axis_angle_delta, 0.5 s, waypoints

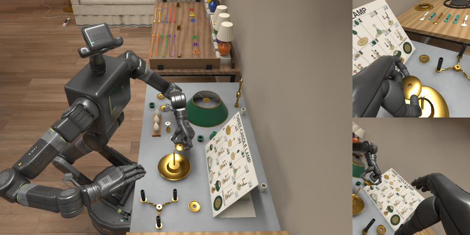R 328 -373 341, 35 54 -77, 42 64 64, 96, tips 15 -12 123, 21 106 124, 4 106 125, -13 107 122, -28 104 102. L 399 -28 168, -19 -46 -87, -92 39 0, 27, tips 16 -19 107, 16 -76 108, 6 -45 63, -10 -43 56, -22 -42 51. Base. Camera 681 -864 1197, -24 69 -69, 94 33 0

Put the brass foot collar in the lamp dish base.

right position: 0.0 0.0 0.0
left position: -1.0 -0.4 -0.1; rotation: -0.38 0.85 0.36 0.5; gripper: 1.2; thumb: 0.0 -1.1 -0.4; index: 0.1 1.2 -0.4; middle: 0.0 0.0 0.0; ring: 0.0 0.0 0.1; little: 0.0 0.0 0.0
base: 0.0 0.0 0.0
